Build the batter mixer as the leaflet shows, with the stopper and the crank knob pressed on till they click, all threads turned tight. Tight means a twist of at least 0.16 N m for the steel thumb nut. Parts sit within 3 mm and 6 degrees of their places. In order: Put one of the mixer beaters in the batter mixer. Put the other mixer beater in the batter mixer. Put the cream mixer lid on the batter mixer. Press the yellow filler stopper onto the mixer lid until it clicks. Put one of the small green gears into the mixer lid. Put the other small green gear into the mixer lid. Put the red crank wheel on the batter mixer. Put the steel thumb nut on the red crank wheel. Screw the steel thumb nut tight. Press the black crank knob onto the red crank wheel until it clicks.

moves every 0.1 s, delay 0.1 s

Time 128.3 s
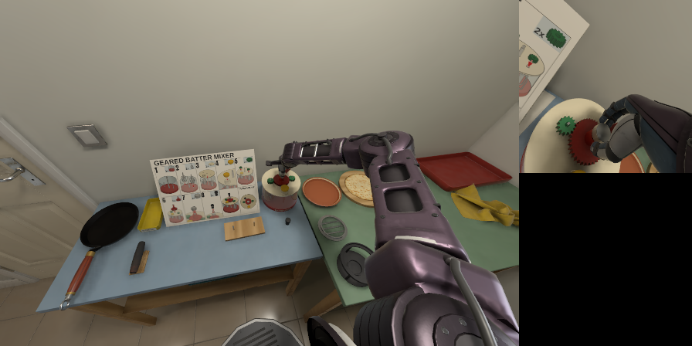C545 R523635383501600499486501599031t513518604i520561605m505561605r492533554l482533548e565559314 E479544

R500498499501463501500r500500501l500500501
R500498501501466501500r500500501l501500502
R499498501501469500500e505522497
R500499500501469500500t500504500i500496500m500495500l500500501
R500499499500464500500e495535497
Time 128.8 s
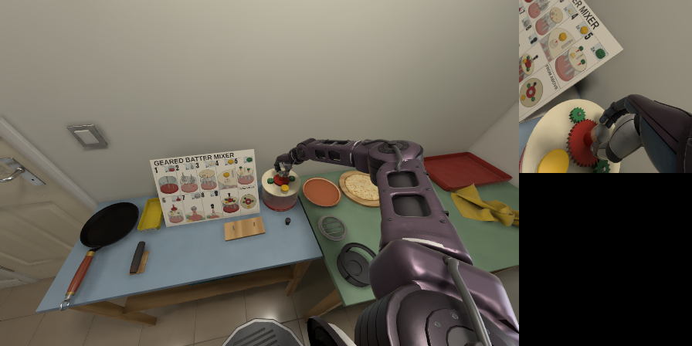C545 R523634383501600500434501575029t513518604i520560605m505560605r492533555l482533550e568565313 E479544

R500498499500457500500i500495500m500495500e479536503
R499500498500460501500t500499500i500495500m500495500
R498500497501476501500t500502500i500498500m500498499
R499500497501491500500t501513497i499495498m500494497r500501499l500500498
R500499497t502524493i499492497m500491496r500500498l501500498
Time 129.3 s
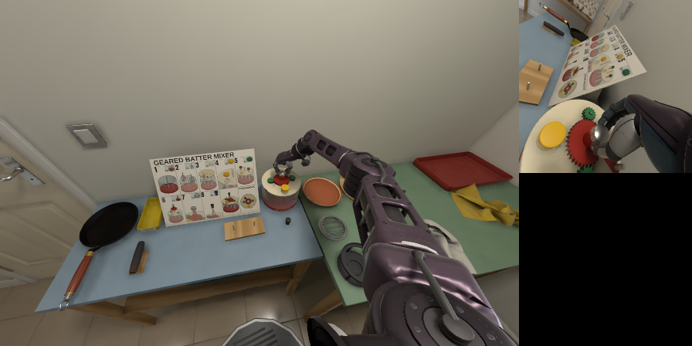C545 R524634383500600500406500535023t513521604i520556605m505555605r492534555l482533550e560575314 E479544

Rt503526490i499489496m500488495r500500497
R499499498500501499500t502525491i498487496m500486494l501500498
R499499499500514499500i498487496r500500498
R499499499500530499500m499486494r500500498l500500498
R500499498500541500500r500500498l500500498
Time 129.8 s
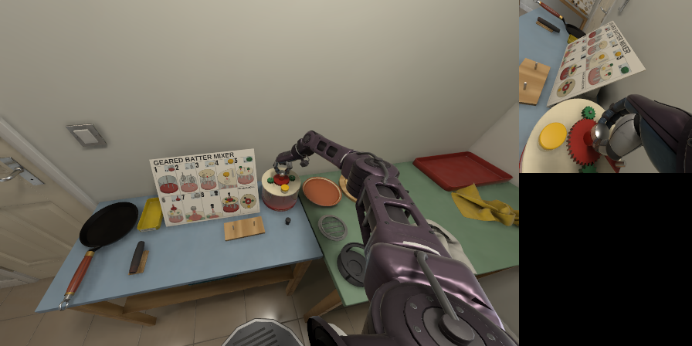C545 R524634383501600499414501551020t512523604i520555605m506555605r492533551l483533547e565573313 E479544

R500499498501542500500e523487491
R499499498501540500500t504525490r499500498l500500498
R499499498500540501500
R499499498500542501500
R499499498501546500500
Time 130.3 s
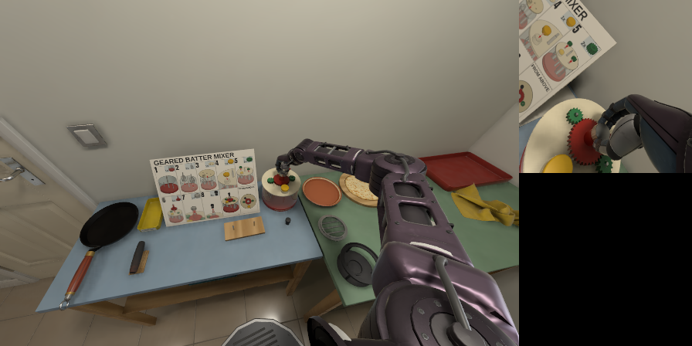C545 R523634383500600499468501595020t511524604i520555605m505556605r492533549l482533544e570569311 E479544

R499499499501551499500t505524491r500501499l500501499
R499499499501556499500
R499499499500559500500
R499500499500561500500e452501517
R498501498500559499500t502513496i499494498m500493497e443484518
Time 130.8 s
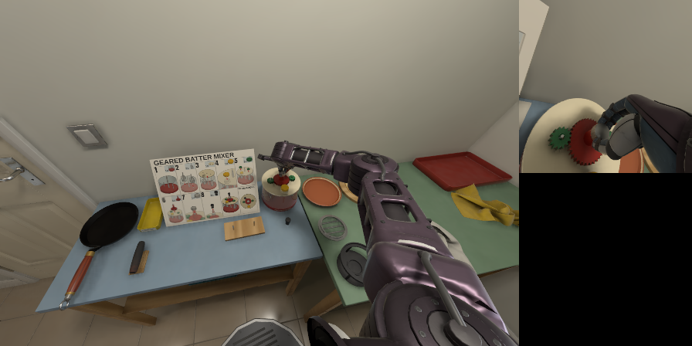C545 R523635383499600499550501587020t513523604i520555605m505555605r492534548l482534543e561572315 E479544

R499501498499556498500t499500500i500500501m500500501e432474517
R499499499500541498500t500498500i500502500m500502500e441474510
R499496501501502499500t500495500i500503500m500504500
R500496500501464500500t500496500i500503499m500504499e528475499
R502498498500444500500i500502500e550481494
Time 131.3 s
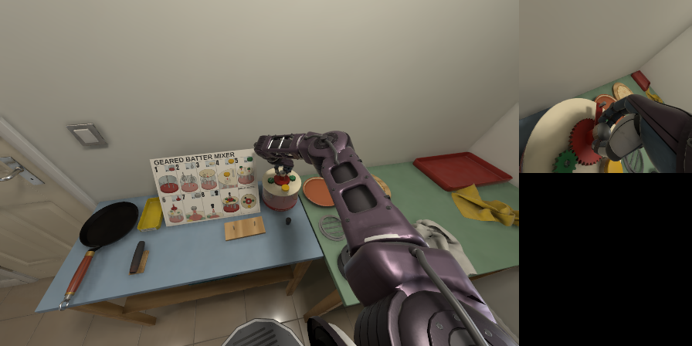C545 R524635383500600500580500559028t513519604i521560605m505560605r492534548l482534543e543560320 E479544

R500499497500440500500t500498500m500501500r500500502l500500501
R498499498500439500500i499500500r500500503l500499503
R498498499500441500500i499500500l500499502
R499498499500448501500r500500505l501499504
R499499499500455501500e522503490
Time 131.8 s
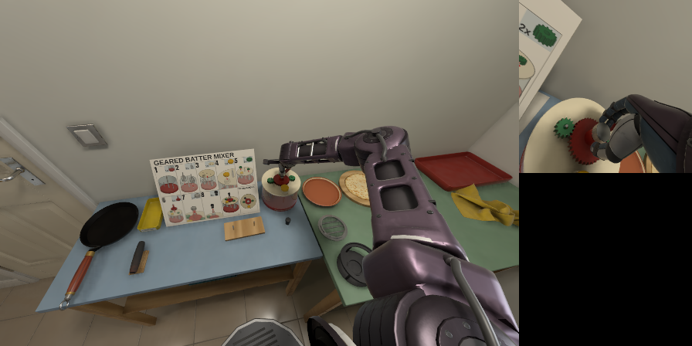C545 R523635382500600499495501600031t513517604i520560605m505561605r492534551l482533546e563557315 E479544

R500499499501460501500l500500503
R500499500501464500500r500500502e510510495
R500498501501468500500l500500501
R499498500501470500500e507527495
R499498500501468500500t500504500i500495500m500495500
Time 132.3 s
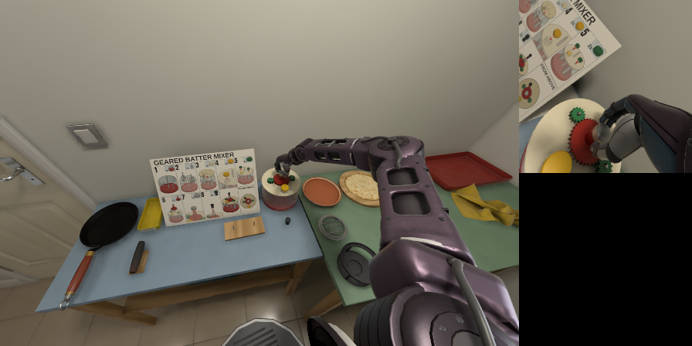C545 R523634383501600500439501579031t513517604i520561605m505561605r492534555l482533550e568563313 E479544

R500499499500462500500e490536499
R499499499500456500500i500495500m500495500e474535504
R499500498500465501500t500498500i500495500m500495500
R498500497500482501500t500503499i500497499m500498499
R500499498501505500500t501515497i499494498m500494498r500500498l500500499
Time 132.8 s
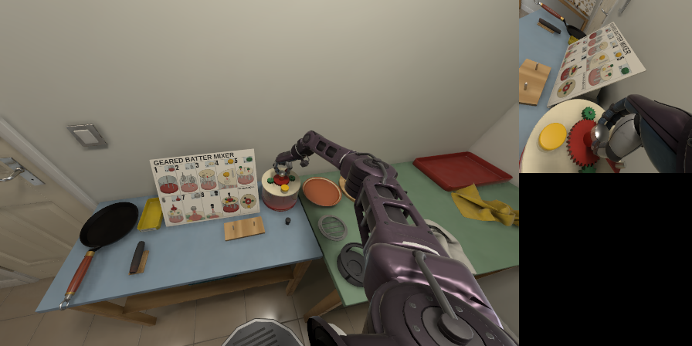C545 R523634383500600499407500536024t513519604i520555606m505555605r492534555l482533550e561575314 E479544

R501499498501526499500t502526492i499491497m500491496l501500498
R501499498500539499500t502526491i498490497m500489495r500500497
R499499498500542500500t503525491i498487496m500486494l501501498
R498499499501540501500r500500498l501500498
R498499498501538501500i498486495r500500498l500500498
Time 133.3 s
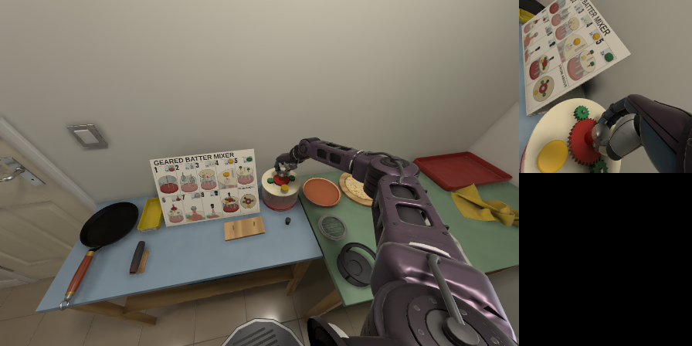C545 R523635383501600499435501576020t512523604i520555605m505556605r492534552l483533547e569571311 E479544

R499499498500540500500i498487496r500500498l500500498
R499499498500544500500e493496505
R499499498501547500500t505524491r500500498l500501498
R499499498501552499500
R499499498500557499500
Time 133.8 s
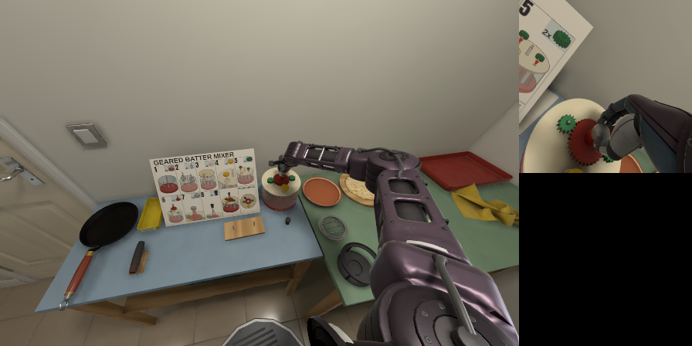C545 R523634383499600499512501599020t512523604i521554605m506556605r492534549l482534544e566569313 E479544

R498500498500561499500t505524491r500501499l500501499e454503516
R498500498500561499500t504517495i497491497m499489496e444492517
R499501497499561499500t501505499i499497499m500497499r499500500l500499500e431483518
R499500498500550499500t499499500i500501500m500501500r500499501l500499501e433479512
R499497499501511499500t499497500i501503500m500504500
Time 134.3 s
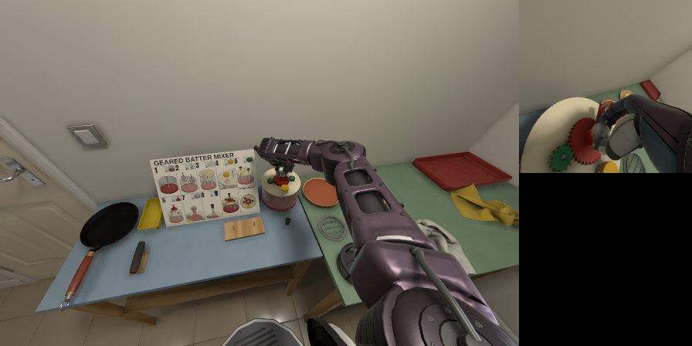C545 R523636383499600499590501544022t513522604i522557606m506557605r492534549l482534544e539565321 E479544

R499496500501469499500t499495500i500505500m500505500e522475499
R501498498500445500500t500495500i499505499m500504499r500500503l501500503e550482494
R500499497500440500500t500497501i499503500m500502500e555494489
R498498498500439500500t501499500r500499503l500500502
R498498499500441500500t501500500i499499500m500499500r500500502l500500501
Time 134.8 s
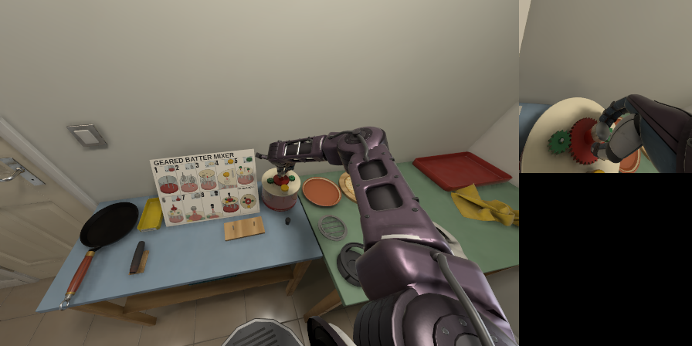C545 R523635383500600499533500594033t512517604i521562605m506562605r492533552l482534547e557558318 E479544

R499498499500448501500i499499500r500500502l500500501
R500499499500454501500l500500501
R500499500500459501500r500500502l500500501
R500498501501464500500l500500501
R500498501501468500500l500500501e508516495
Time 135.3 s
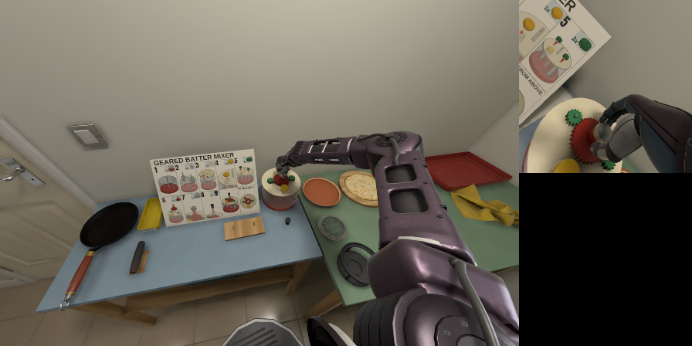C545 R523635382500600498462502593032t513517604i520561605m506561605r492533555l482533548e566558314 E479544

R499498500501469500500r500501501l500500501
R500499499501467500500t500504500i500495500m500495500l500499502e503533495
R499498499501461500500e491536499
R500499499500456500500t500504500i500495500m500495500e474535505
R499500498500465501500t500501500i500495500m500495500
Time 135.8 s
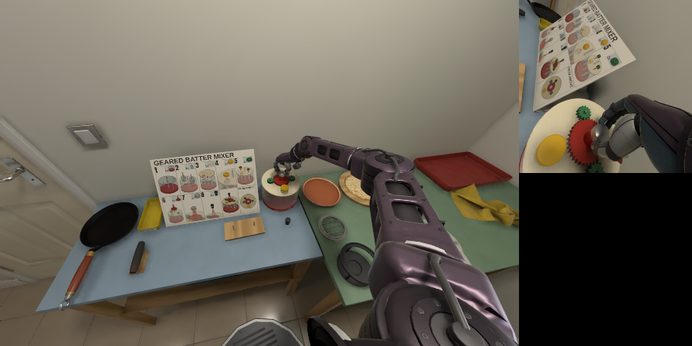C545 R523634383501600500413501549024t513520604i520557606m506557605r492534556l482532550e564573313 E479544

R498500497500481501500t500504499i500497499m500498499
R499499498t501515496i499494498m499494497r500500498l501501498
Rt502524493i499491497m499491496
Rt501518495i499493498m500493497r500500497l501500498
R499499499500504500500t501518495i499491498m500491497l500500498
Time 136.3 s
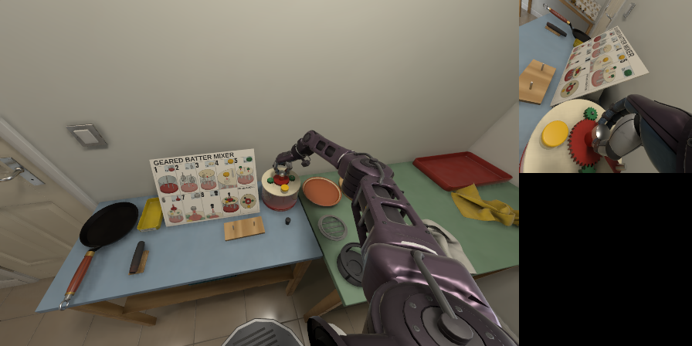C545 R523635383500600500406500534021t514523604i520555605m505556605r492534554l483533548e559575315 E479544

R499499500500520500500r500500498l500500498
R500499499500536499500r500500498l500500498
R500499498501542500500t501519494r500500498l500500498
R500499498501540501500t501522493i498490497m500489496r500500498
R499500498501539501500t502525491i498488496m499487495r500500498l500501498e510491497
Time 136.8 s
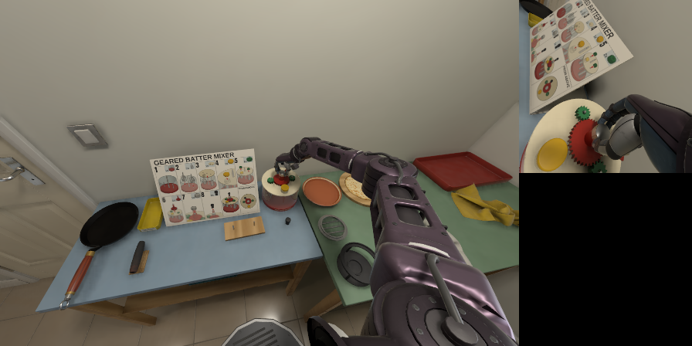C545 R523635383501600500436501577021t512523604i520555605m506556605r492534551l482533545e570570311 E479544

R499500498500540500500r500500498
R499499499500541500500r500501498l500501498
R500499499500545500500t504524491m500486494
R500499499500549500500
R500499499500552500500
